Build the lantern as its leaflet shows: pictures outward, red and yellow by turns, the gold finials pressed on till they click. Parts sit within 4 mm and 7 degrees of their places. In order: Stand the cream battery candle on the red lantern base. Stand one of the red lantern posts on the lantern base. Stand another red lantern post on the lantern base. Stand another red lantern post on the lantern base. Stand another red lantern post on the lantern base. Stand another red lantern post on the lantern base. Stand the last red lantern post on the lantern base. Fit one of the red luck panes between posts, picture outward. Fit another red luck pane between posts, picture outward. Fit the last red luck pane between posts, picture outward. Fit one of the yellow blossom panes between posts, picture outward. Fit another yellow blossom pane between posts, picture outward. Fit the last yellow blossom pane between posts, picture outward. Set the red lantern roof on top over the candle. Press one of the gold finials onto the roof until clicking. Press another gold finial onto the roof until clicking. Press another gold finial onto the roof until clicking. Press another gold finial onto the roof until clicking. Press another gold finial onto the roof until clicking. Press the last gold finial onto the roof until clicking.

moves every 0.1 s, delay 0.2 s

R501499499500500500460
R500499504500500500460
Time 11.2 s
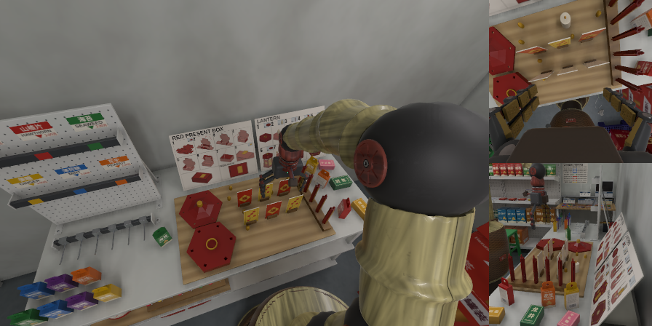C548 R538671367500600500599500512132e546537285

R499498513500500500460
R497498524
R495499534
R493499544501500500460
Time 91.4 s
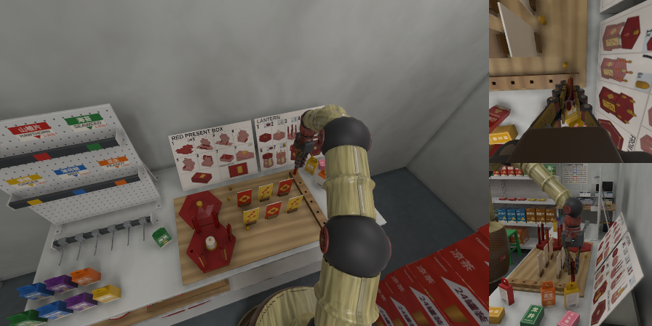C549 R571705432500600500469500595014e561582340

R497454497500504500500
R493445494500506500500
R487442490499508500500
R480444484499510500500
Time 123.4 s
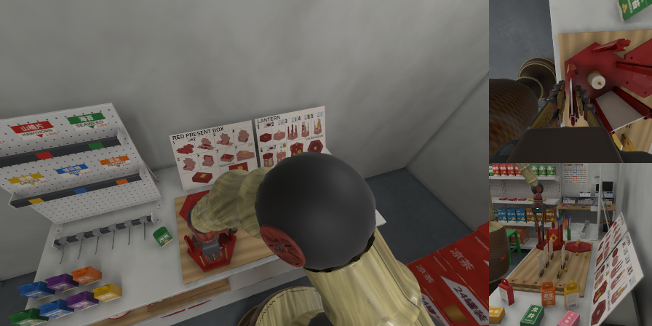C548 R475699318500600500469500595022e522545277

R503458501
R511454509
R522457518499500500510
R534470529
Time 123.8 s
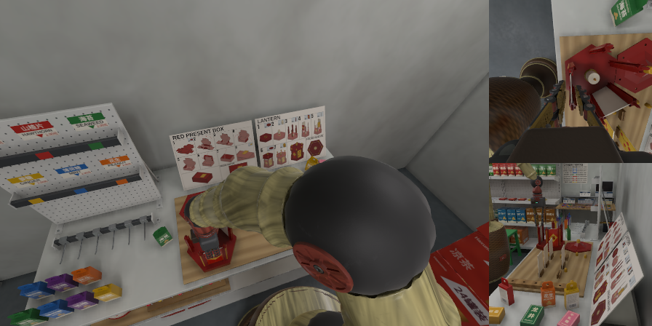C548 R476684319499600501469499595022e531539269

R543484537
R547494540
R548497540
R548499540
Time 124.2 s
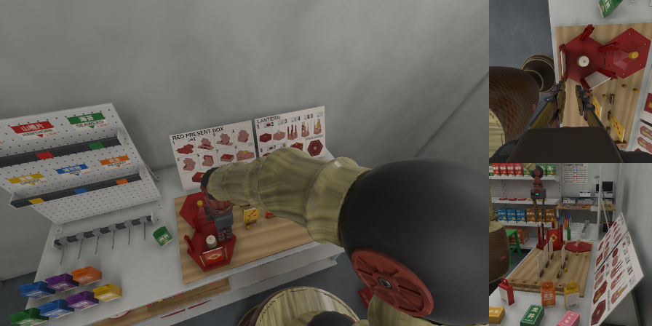C548 R490674333498600499469500595022e538537269

R548500540
R549502539
R548505540
R547512539
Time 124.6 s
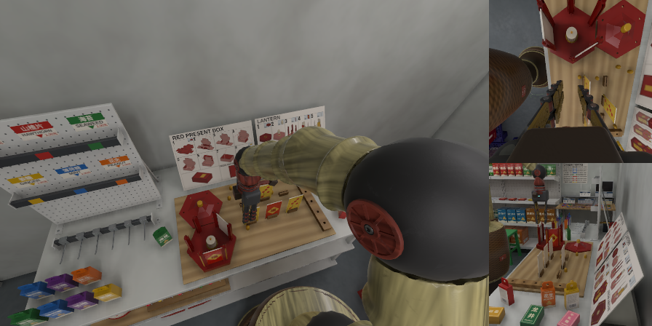C548 R512674352498600499469501595032e541538277

R545519537
R539530531
R531540524
R519544513
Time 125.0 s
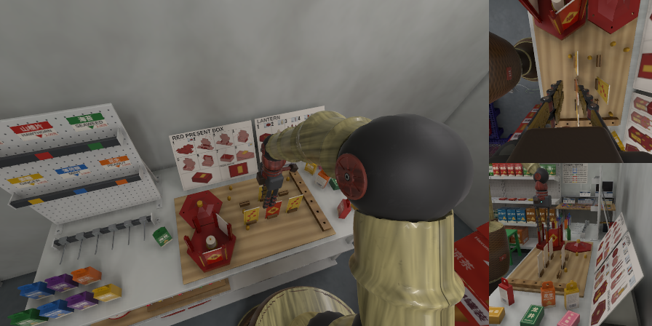C548 R528681367498600499469501595032e543543292

R508541504
R503534499
R501526499
R501516499
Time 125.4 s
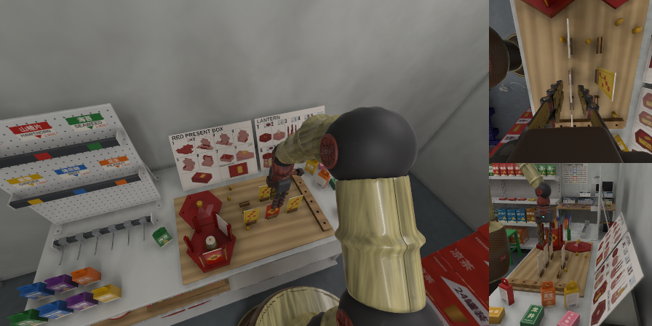C549 R535699371499600499469501595032e543551304

R501509499
hold
hold
hold
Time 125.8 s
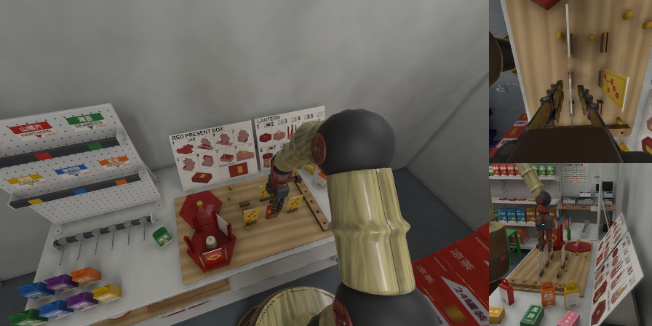C549 R535706371499600499469500595032e543554307

hold
R501500499
R501500499500500500468
R501500499
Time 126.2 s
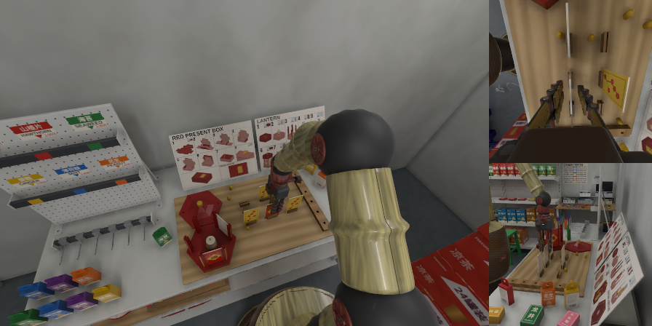C549 R535706372499600500469500595032e543554307

hold
hold
hold
hold
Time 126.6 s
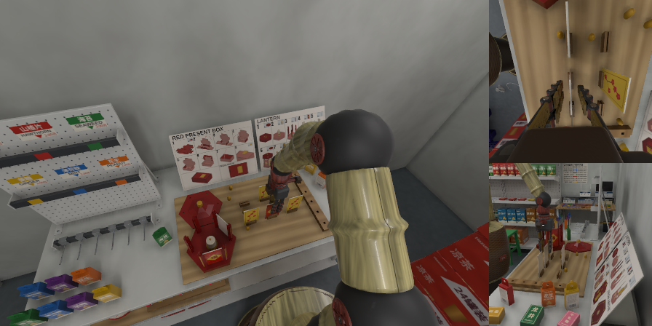C549 R535706372500600499469500595030e543554307

hold
hold
hold
hold
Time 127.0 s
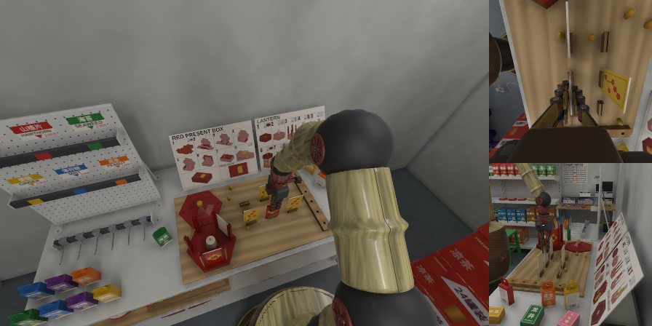C549 R535706372500600499469500595002e543554307

hold
hold
hold
hold
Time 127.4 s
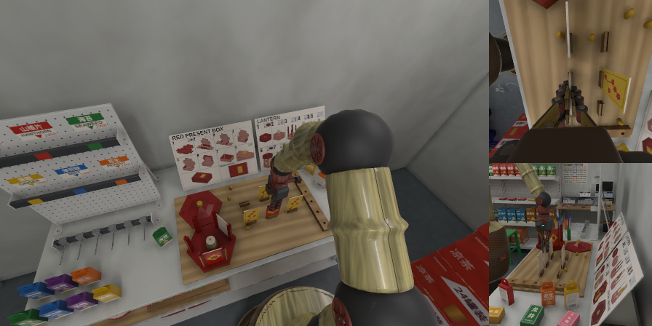C549 R535706372500600500469500595002e543554307

R501489499
R501479499500501500500
R501466499500504500500
R499457498500509500500
R495447497499515500500
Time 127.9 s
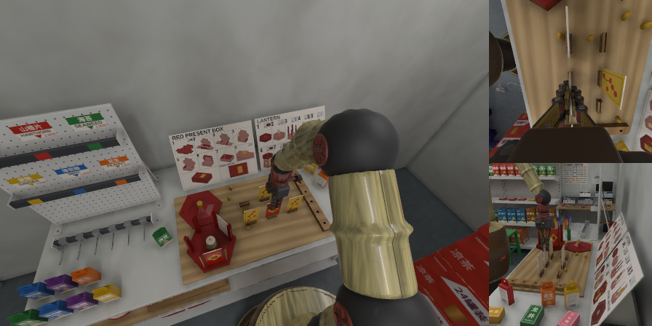C549 R535700371500600500470500595002e544550302

R491443496498521500500
R484442495497526500500
R477445492497530500500
R468452489497532500500
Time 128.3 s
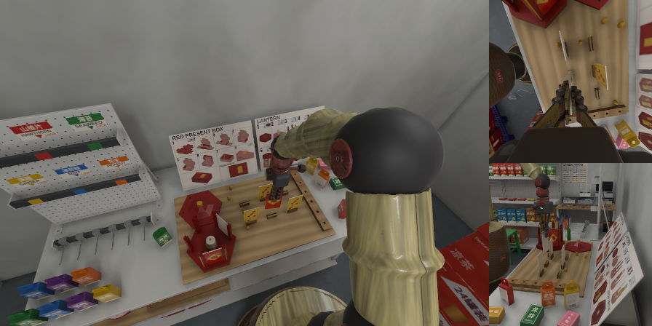C548 R532678370500600499495501600002e544541289

R461459486497534500500
R455469484497535500500
R452478483497535500500
R450487482497535499500
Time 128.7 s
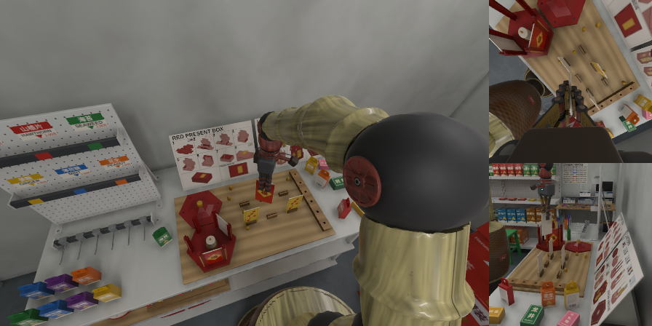C548 R517659366500600497542503590002e541537280

R449493482497535499500
R447497481497535500500
R446498480497535500500
R445499480497534499500
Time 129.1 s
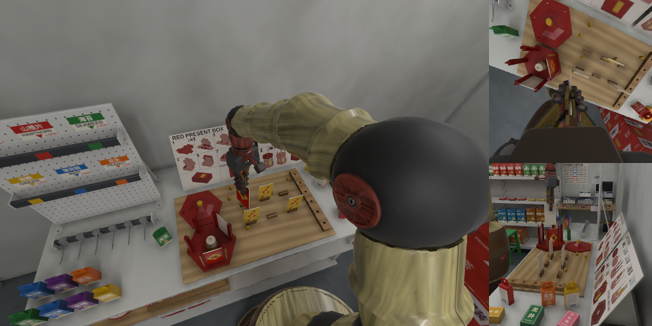C548 R495654358500600493582504557002e536537279

R444500480497533499500
R445501480497530499500
R447503480498526499500
R454507483498521499500
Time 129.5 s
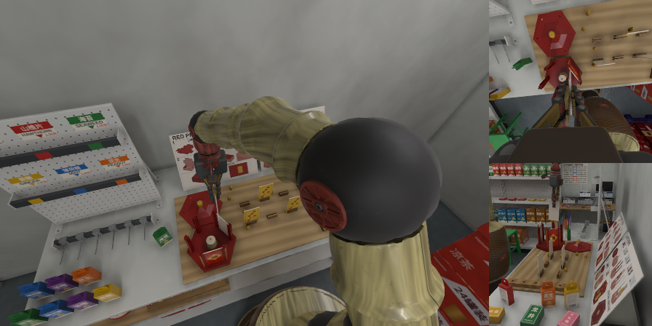C548 R471654350499600490599502511002e527538281

R463511486499516500500
R476514491499510501500
R488516494499506501500
R497513497
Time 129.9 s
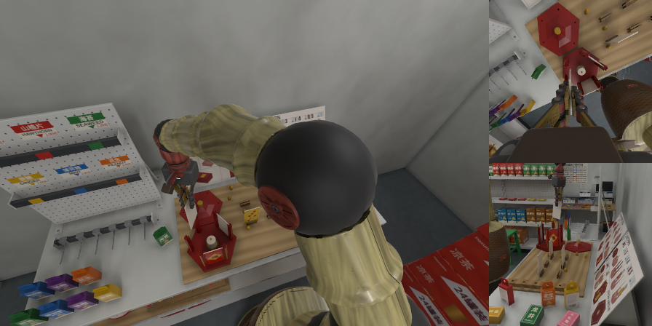C548 R453658343499599489599499483002e519541284

R500507499
R501502499
hold
hold
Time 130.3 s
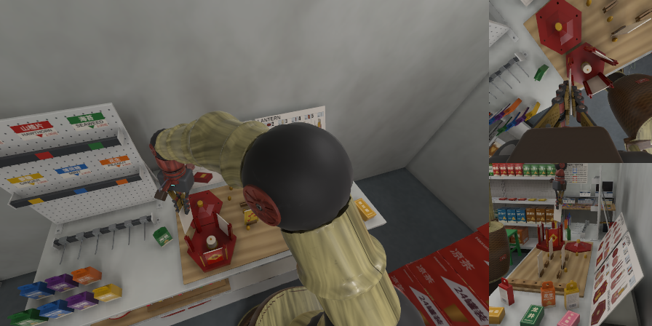C548 R451663342498599488598500480002e517543285

hold
R501499499
R501501500
R501503500
R501504500
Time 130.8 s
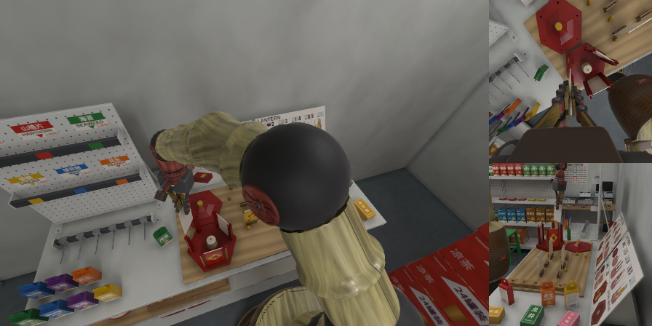C548 R451663342498599488598500480002e517543285

R501503501
R501503501
R502503500
R502504500
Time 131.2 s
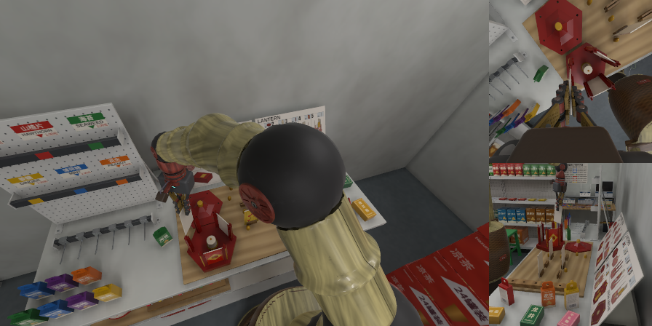C548 R451666343498599488598500480002e516544286

R502503500
R501503500
R501503500501500500500
R501503498503500500500
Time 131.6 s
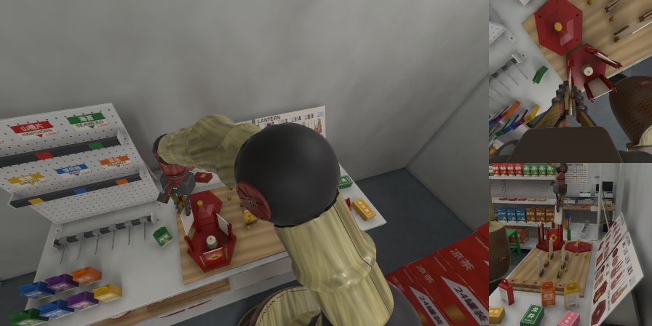C548 R451668343498599488598500480002e516545287

R501502495504500499500
R501501494504500499500
R500502494504500499500
R500502495504500499500
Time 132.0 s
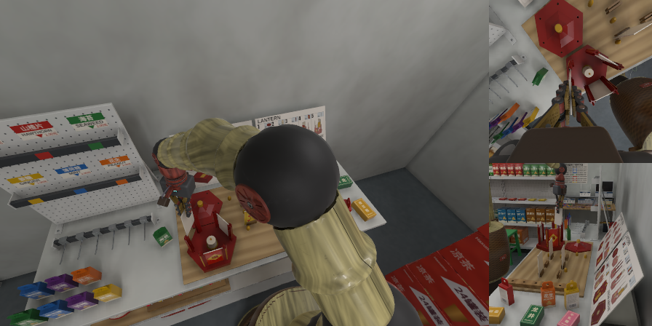C548 R451670343499600492598500480002e516544285

R500502495504500500500
R501501495504500500500
R501500496503500500500
hold
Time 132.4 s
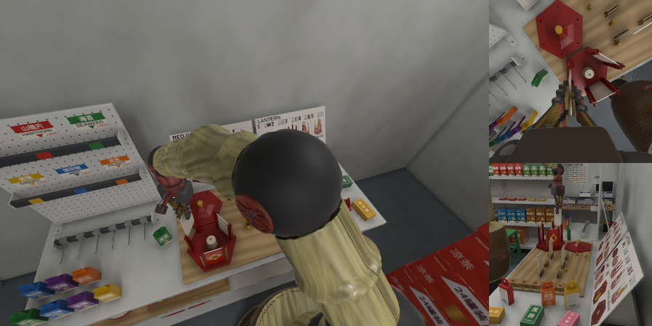C548 R451672341500600498598500480002e516544283

hold
hold
R501507499
R501516498
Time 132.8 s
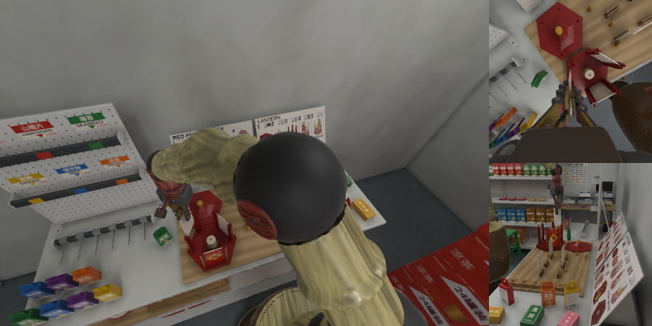C548 R451672341500600500598500480002e516544283

R501528498
R501534499
R501537500
R501536499
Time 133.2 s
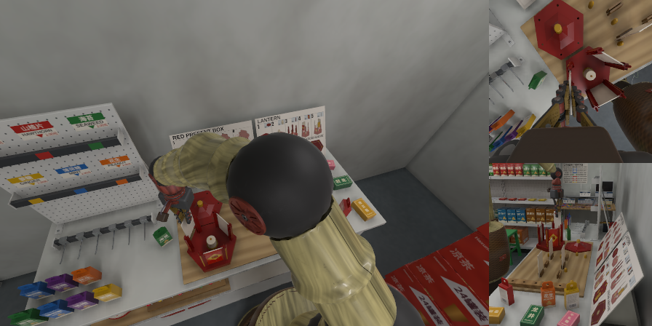C548 R450681340500600499598500480002e511548287

R502530499
R502522499
R501512499
R501506499
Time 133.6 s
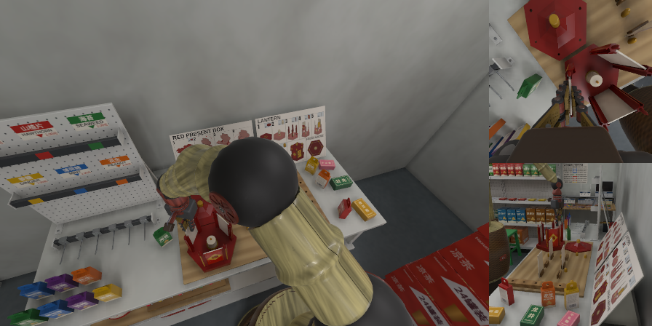C548 R451697340500600500598500480002e506553291

hold
hold
R501499499500500500516
hold
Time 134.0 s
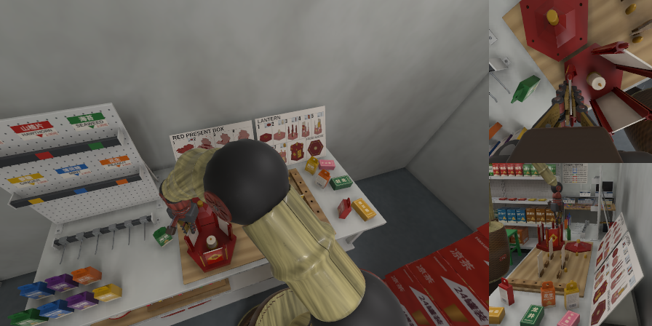C548 R451700340500600500598500480002e505554292

hold
hold
hold
hold
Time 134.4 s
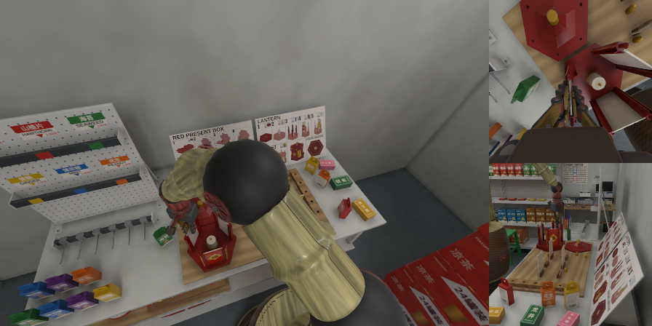C548 R450700340500600500598500480011e505555292

hold
hold
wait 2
R501489499
R501479499
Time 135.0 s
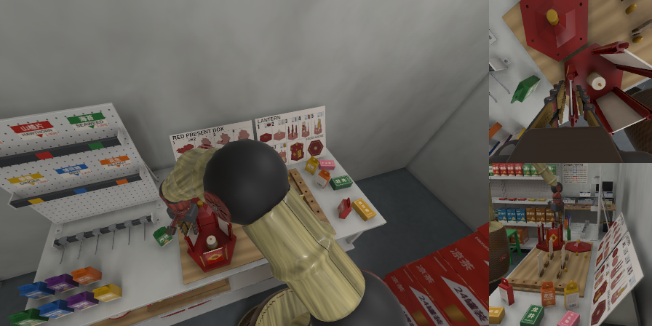C548 R451700340500600500598500480022e505555292

R501466499
R503458500500501500500
R512454504500505500500
R525457508500510500510
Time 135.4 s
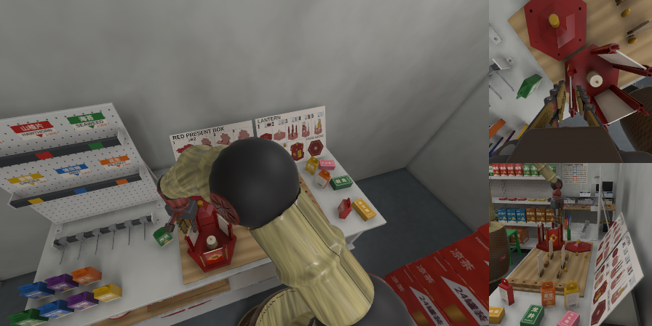C548 R451690340500600500598500480022e511549287

R541469515500515500500
R552483519500520499500
R557493521499525499500
R557497521500527499500
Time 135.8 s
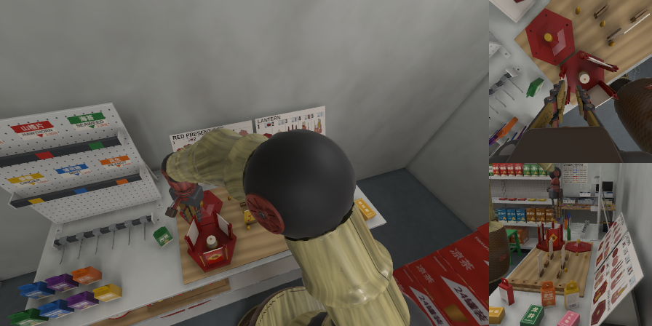C548 R463675346499600500593501463022e523542283

R558501521500528499500
R558504520500529499500
R557512519500528499500
R553520519501526499500
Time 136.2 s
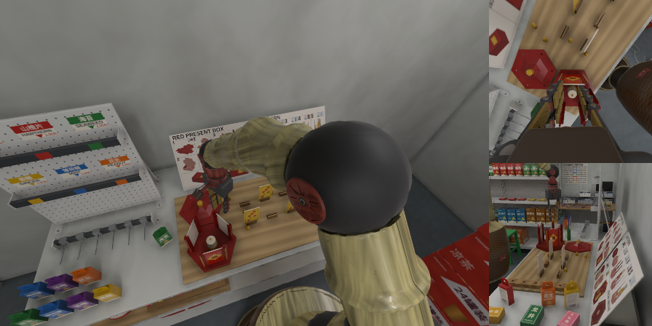C548 R487674355499600499571500429032e532541284

R544533515501523498500
R532542511501519498500
R518545506501513499500
R508541502501507499500
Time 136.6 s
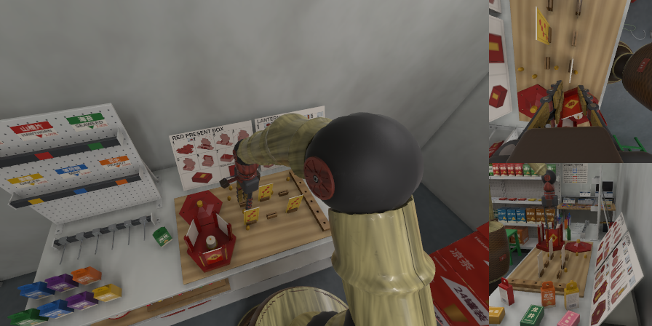C548 R507685363500600499540499408032e534545293

R503533498
R501525498
R501515499
R501508499
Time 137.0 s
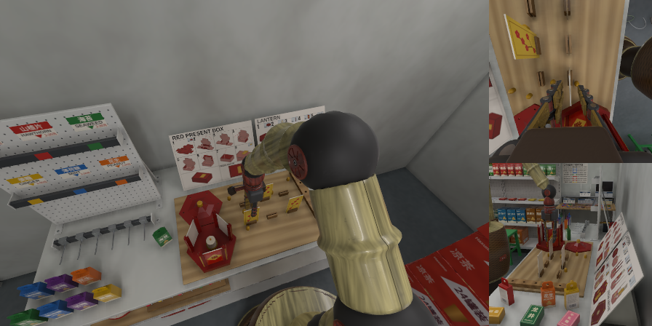C549 R510702363501600499531499405032e532552302

R501503499
hold
hold
hold
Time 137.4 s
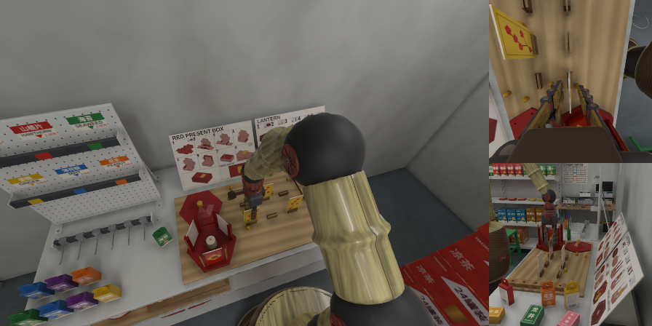C549 R510706363501600500532500405032e531553303

R502499500
R503499501500501501468
hold
R501499500500500500500
hold
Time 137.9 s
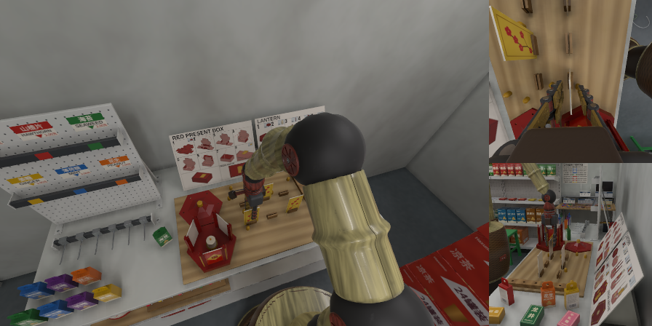C549 R511706364500600500531500405032e532553304

hold
hold
hold
hold
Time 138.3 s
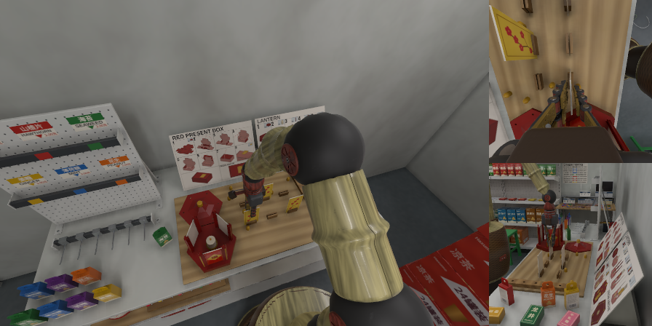C549 R511706364500600500531500405004e532553304

R501498499
hold
hold
hold
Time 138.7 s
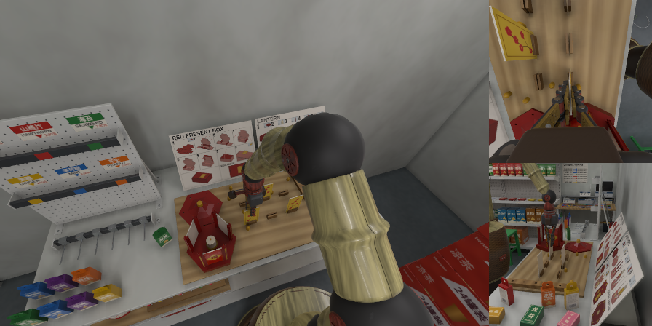C549 R511706364500600500531500405002e532553304

R501489499
R501478499
R501464499500496500500
R501454498499491500500
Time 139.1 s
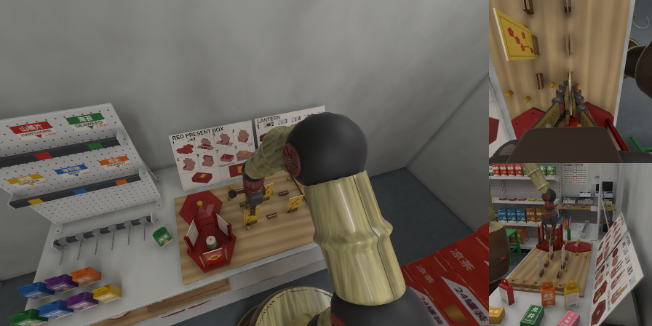C549 R511702364500600500531500405002e533551301

R499445496498484501500
R497440494497478501500
R494438492496474501500
R490439487496471501500
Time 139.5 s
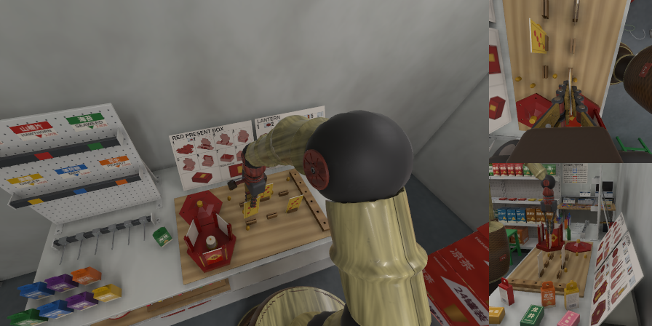C548 R510680363499600499551499414002e537542288

R483445479496469502500
R477454470496469503500
R470473461496471503500
R466490456496473503500
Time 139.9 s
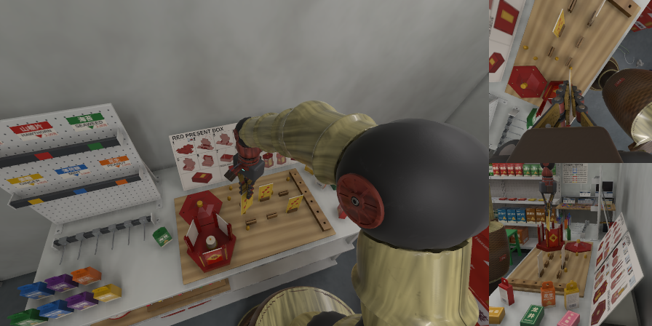C548 R502657354499600494583498445002e539535275

R467503460497478503500
R473510467497484503500
R484515478498490502500
R493518488498494502500
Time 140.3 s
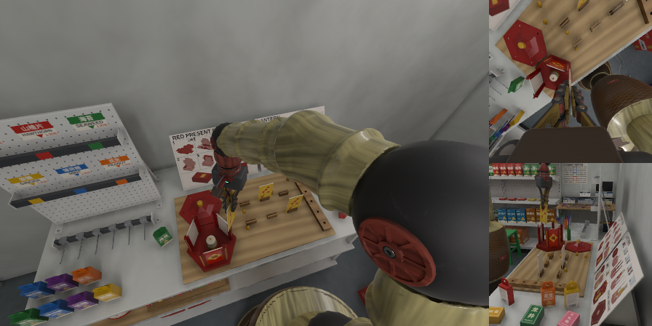C548 R489657338498599490597499474002e539534269

R498514494
R500507498
R501502498
hold
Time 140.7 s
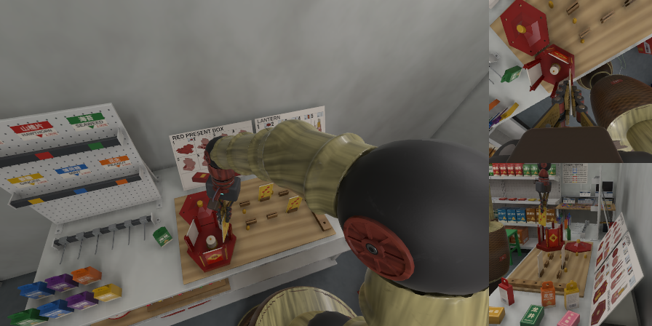C548 R487663335497599488598500479002e537536271

hold
hold
hold
R502501500
R502503500
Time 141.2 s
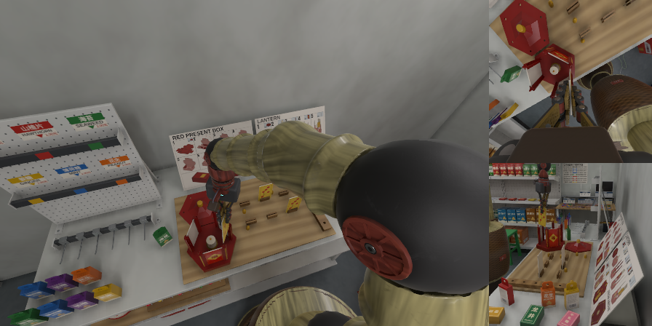C548 R487663335497599488598500479002e537536271

R502504500
R501504500
R501504499
R502504500
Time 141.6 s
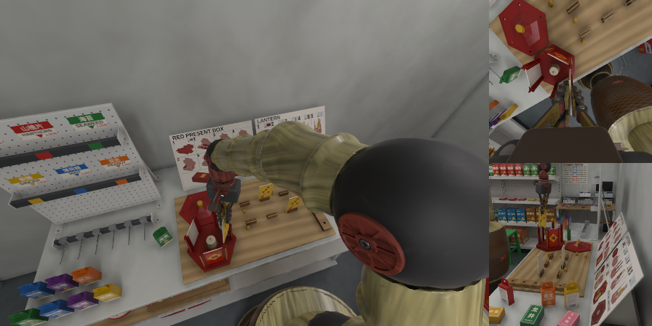C548 R487665335497599488598500479002e536536272

R502504500
R502504500
R501503501501500500500
R501503499502500500500
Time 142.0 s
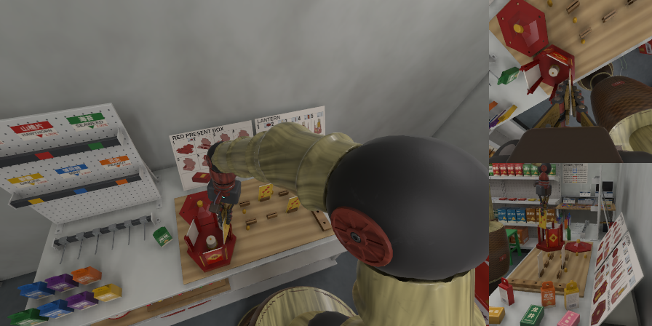C548 R487668336497599488598500479002e535537274

R501502496503500499500
R501502495504500499500
R500502495504500499500
R500501495504500499500
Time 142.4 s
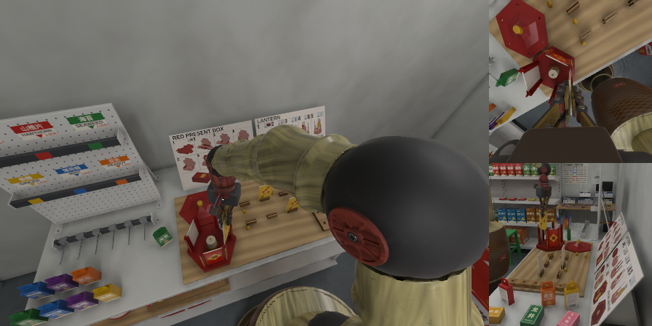C548 R487670335498600491598500479002e535537272

R500501495504500500500
R500502495504500500500
R500502495504500500500
R500500496
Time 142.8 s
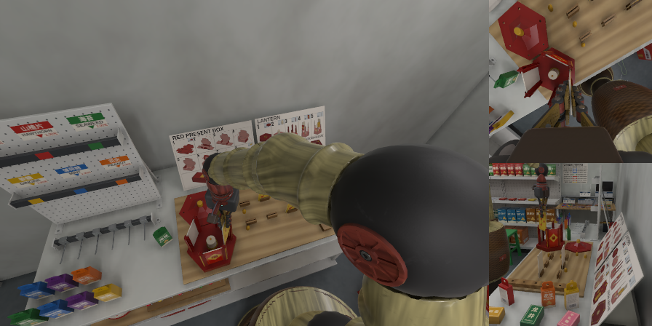C548 R487671334499600497598500479002e536536270

hold
R502498499500500500500
hold
R501499499
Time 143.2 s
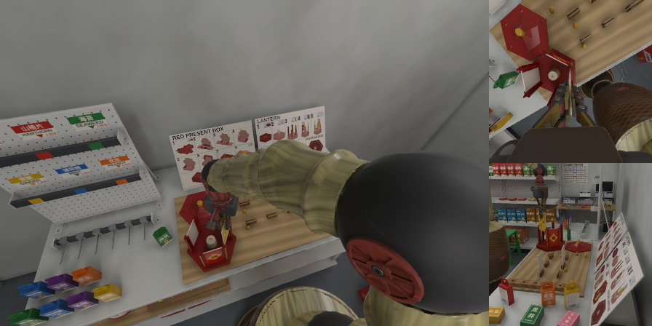C548 R486672333500600500598500480002e536536269

R501505499
R501514499
R501525499
R501534499
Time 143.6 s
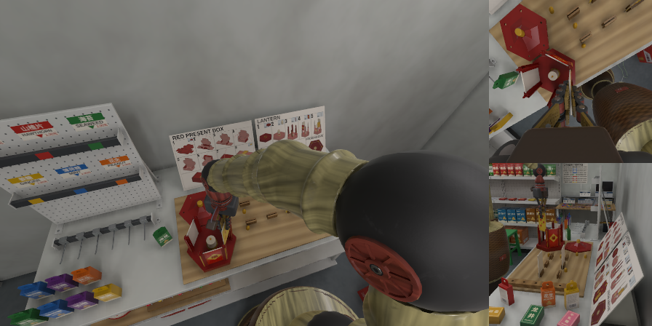C548 R486674333500600500598500480002e535537271

R501537499
R501537499
R501531498
R501524498
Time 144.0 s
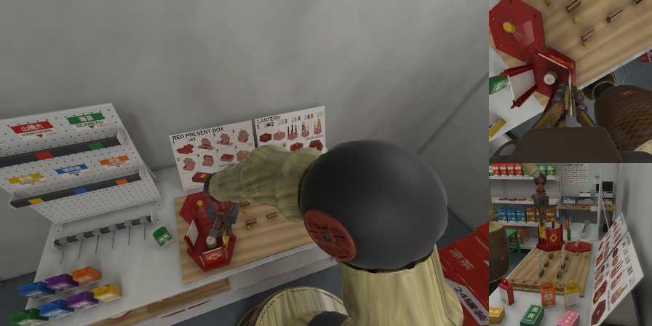C548 R486689333500600499598500480002e528542279

R501514499
R502507499
R501502499
R501500499
